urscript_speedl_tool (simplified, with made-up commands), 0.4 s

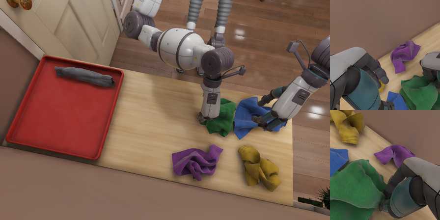R 197 744 212, 1 100 0, -13 0 -99, 0, tips 21 50 154, 28 66 154, 4 59 154. L 354 602 183, -16 98 7, 36 -1 93, 41, tips 21 -27 153, 30 -89 154, 6 -89 154. Base. Camera 765, 3 96 29, 100 -3 0

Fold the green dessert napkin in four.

right: speedl(in_tool([-0.026, 0.005, -0.042, 0.00, 0.07, 0.02]), a=5)
right: rq_move(255)
right: set_thumb([0.000, 0.000, 0.000])
right: set_index([0.000, 0.000, 0.000])
right: set_middle([0.000, 0.000, 0.000])
left: speedl(in_tool([0.000, 0.000, 0.000, 0.00, 0.00, 0.00]), a=5)
left: rq_move(166)
left: set_thumb([0.000, 0.000, 0.000])
left: set_index([0.000, 0.000, 0.000])
left: set_middle([0.000, 0.000, 0.000])
set_base([0.000, 0.000, 0.000])
